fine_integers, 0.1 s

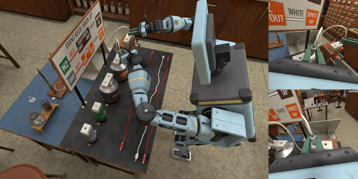R 680 -341 255, 93 22 -29, 24 -97 2, 16. L 680 -129 258, 78 -56 -28, -58 -81 -1, 16. Base. Camera 365 616 988, 16 -54 -83, -96 -28 0
68039,-34146,25453,-24042,-3115,-17924,1554,68010,-12875,25769,21473,-6981,16173,1553,0,0,0

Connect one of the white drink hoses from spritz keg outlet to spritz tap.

69736,-33894,25260,-23852,-2738,-18117,0,69889,-13703,25456,21312,-6606,16446,0,-4,-8,0
